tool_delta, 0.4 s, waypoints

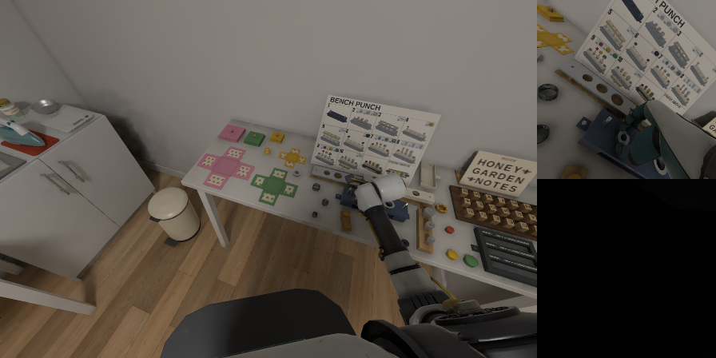R 357 663 469, -1 100 4, 34 -3 94, 19, tips 15 29 124, 24 61 126, 6 63 125, -11 43 56, -22 42 51. Base. Camera 1517, 0 77 64, 100 0 0

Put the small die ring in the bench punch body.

R500500500500500500505t500497500i500503500m500503500r500500500l500500500 B500500500
